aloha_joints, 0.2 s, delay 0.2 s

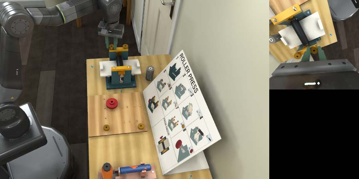R joints -5 32 53 0 94 137, 615 -19 152, 0 0 -100, -74 67 0, 25. Torso joints 227. Base. Camera 198 -833 937, 37 52 -77, 85 -52 5
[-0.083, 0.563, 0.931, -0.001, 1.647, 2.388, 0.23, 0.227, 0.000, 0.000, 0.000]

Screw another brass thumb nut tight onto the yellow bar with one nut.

[-0.083, 0.564, 0.932, -0.001, 1.646, 2.491, 0.00, 0.227, 0.000, 0.000, 0.000]
